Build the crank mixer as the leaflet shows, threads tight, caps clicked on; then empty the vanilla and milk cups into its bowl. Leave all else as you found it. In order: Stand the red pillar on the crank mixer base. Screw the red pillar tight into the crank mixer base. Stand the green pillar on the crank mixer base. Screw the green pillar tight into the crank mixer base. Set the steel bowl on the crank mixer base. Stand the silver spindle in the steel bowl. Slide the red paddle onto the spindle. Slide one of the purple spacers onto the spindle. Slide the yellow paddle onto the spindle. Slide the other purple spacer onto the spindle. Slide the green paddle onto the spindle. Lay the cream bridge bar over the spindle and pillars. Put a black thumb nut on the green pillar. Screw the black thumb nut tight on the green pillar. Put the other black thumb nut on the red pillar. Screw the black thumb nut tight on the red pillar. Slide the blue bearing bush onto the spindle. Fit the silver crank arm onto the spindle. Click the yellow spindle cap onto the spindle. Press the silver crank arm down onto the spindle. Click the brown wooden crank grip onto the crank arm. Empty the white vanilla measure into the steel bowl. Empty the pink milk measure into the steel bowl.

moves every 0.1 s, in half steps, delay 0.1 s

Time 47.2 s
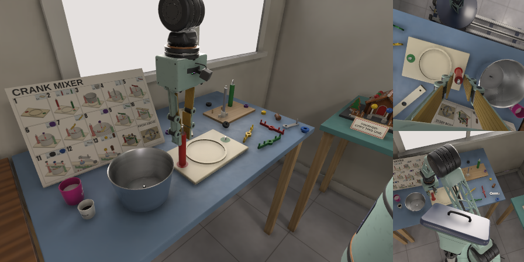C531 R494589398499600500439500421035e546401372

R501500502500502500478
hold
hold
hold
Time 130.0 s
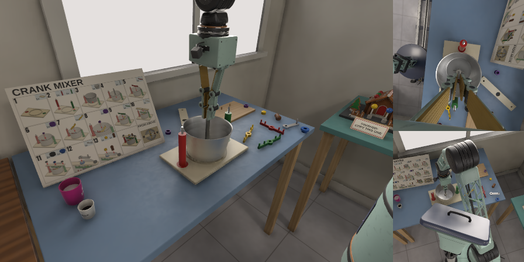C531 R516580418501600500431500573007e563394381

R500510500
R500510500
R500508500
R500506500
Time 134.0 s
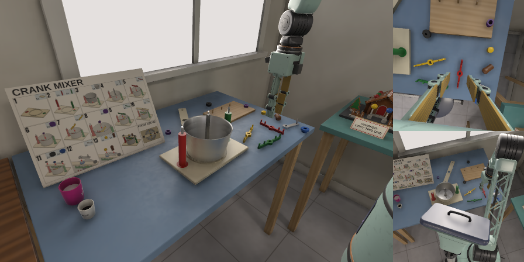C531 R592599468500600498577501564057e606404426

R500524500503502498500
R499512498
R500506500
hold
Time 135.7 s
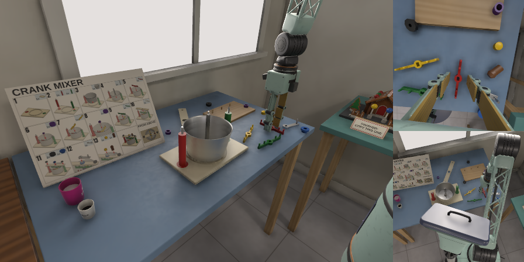C531 R593615468501600500577500564057e602417439

R500502500500500500460
R500500500501500502463
R500500500
R500500500500500500500
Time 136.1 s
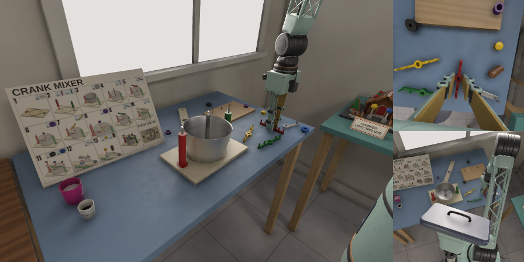C531 R593616468500600500577500564024e602417439

hold
hold
hold
R500474500500498500500
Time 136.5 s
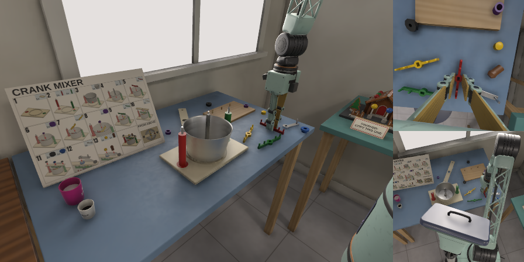C531 R593616468500600500577500564023e602417439

R495446496500494500500
R479416485500478500500
R462404477500462500500
R445400462497450499500
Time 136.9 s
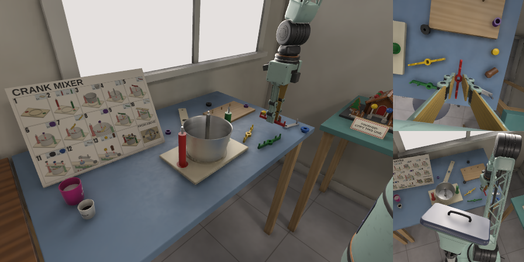C531 R590603467500600501569499572023e603409431

R429408453497444499500
R415422445497442499500
R412430440496440500500
R408438438496440500500
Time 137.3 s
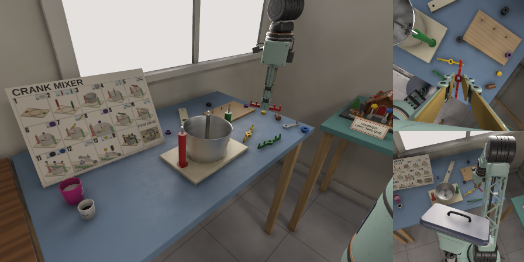C531 R575584457501600502535498594023e598395410

R405446437497442502500
R401452435495440503500
R397456433495440503500
R396462431495440503500
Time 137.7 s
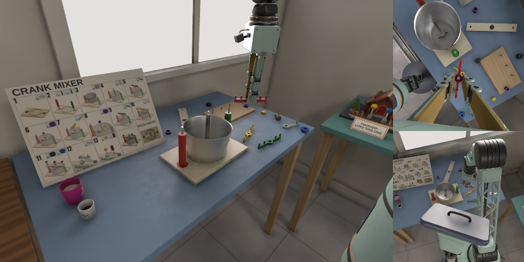C531 R554572443502600502491499600023e590388393

R396468431495440503500
R395476432495442503500
R395482432495444503500
R401492435495450503500
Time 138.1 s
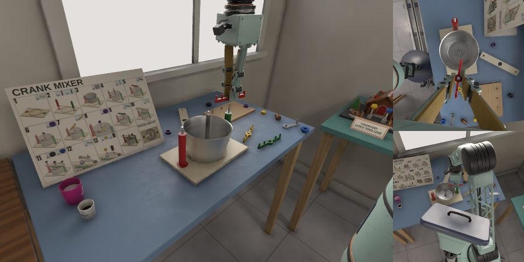C531 R532565429502600501450500587023e582385381

R417504444496462505500
R442516461496478505500
R466524477498490504500
R485522491
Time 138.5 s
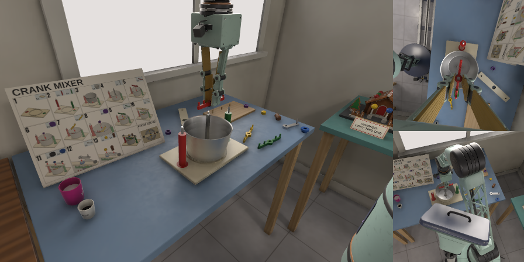C531 R517567419502600501431501572023e571388375

R495516496
R500508500
hold
hold
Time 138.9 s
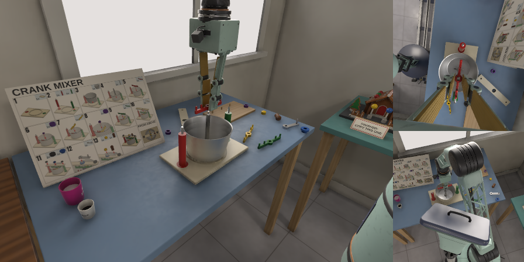C531 R516569418500600500431500572023e570389376

hold
R500504500
R500508500
R501510502
R501510502
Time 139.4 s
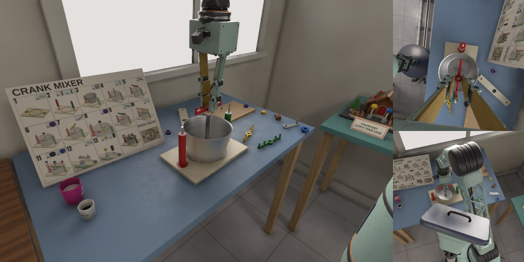C531 R516571418501600500431500572023e569389377

R500510500
R500510500
R500510500
R500510500
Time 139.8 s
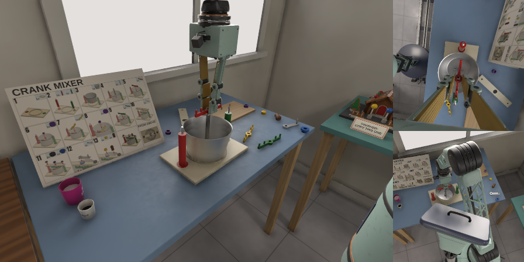C531 R516573419501600500431500572023e568390378

R500510500
R500510500
R500510500
R500510500
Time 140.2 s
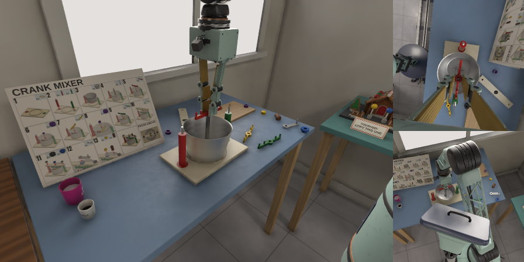C531 R516575418501600500431500572023e566391379

R500508500
hold
hold
hold
R500520500
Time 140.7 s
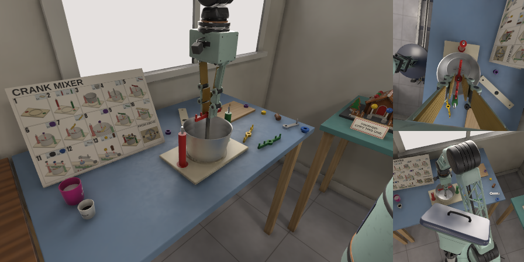C531 R516576418500600500431500572023e566392380

R500542500
R500562500
R500568500
R500576500
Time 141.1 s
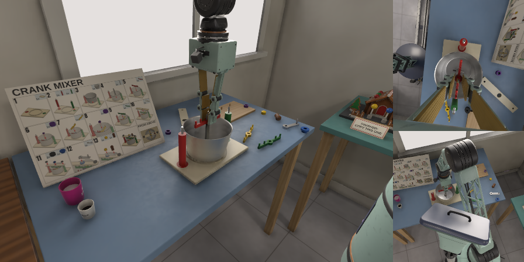C531 R516586418501600500431501572023e559399385

R500576500
R502562499
R502546499
R500528500
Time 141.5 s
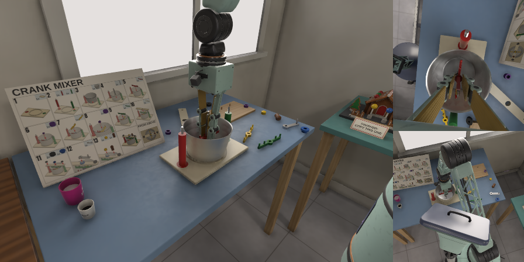C531 R516601418501600500431501572023e550407392

R500516500
R500506500
R500502500
hold
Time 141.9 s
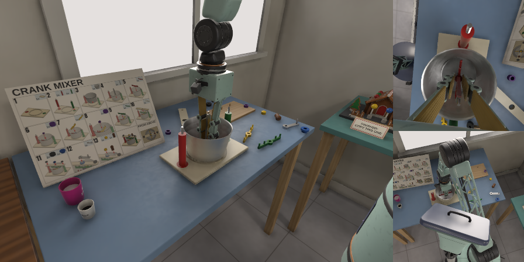C531 R516604418500600500431500572023e549409393

hold
R500500500500500500511
hold
hold
hold
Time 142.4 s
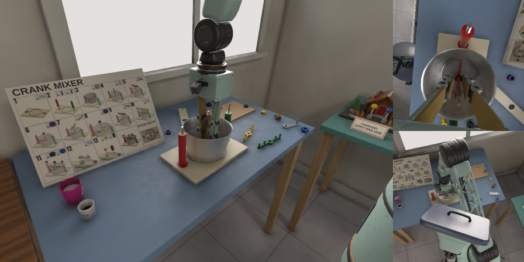C531 R516604418500600500431500572035e549409393

hold
hold
R500478500
R500450500
R500418500
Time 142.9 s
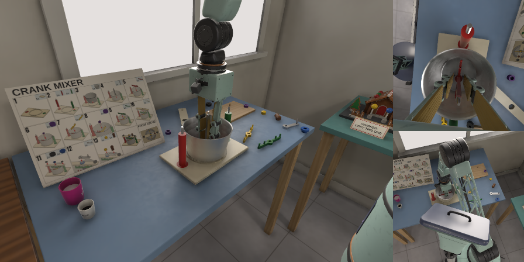C531 R516601418500600500431500572035e552405390

R498400501
R500390500
R500394500
R498414501
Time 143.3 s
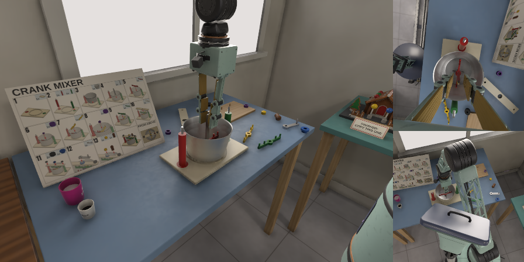C531 R516579418500600501431499572035e566392380

R495438503
R479464518497502499500
R461484535497506499522
R439506556497510502500
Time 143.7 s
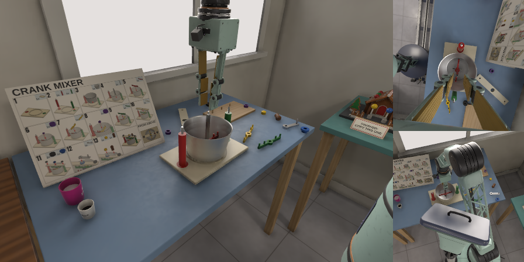C531 R513567421500600500431500573035e569389377

R423524569496514505500
R415540576495516508500
R414548574497518509500
R418560572498518511500
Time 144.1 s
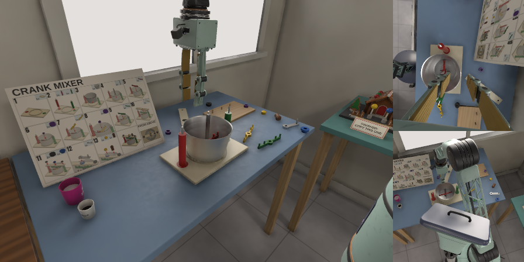C531 R497572435497600496439501580057e558401390

R421568570496516512500
R430580564497516514500
R439586553497514514500
R457582537499512513500
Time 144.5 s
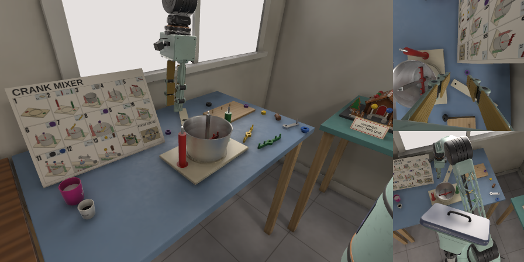C531 R481587449492599492449502586057e547418405

R473572524500508512500
R489554512502506511500
R496538505
R500522500
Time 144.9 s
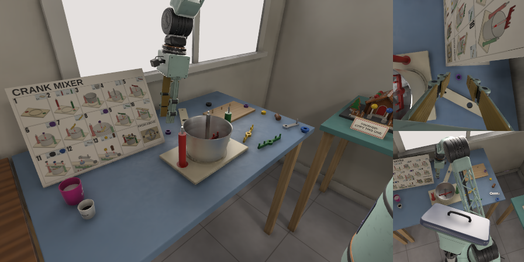C531 R476601454486599491454501589057e543426411

R499514498501500502500
hold
R500502500
hold
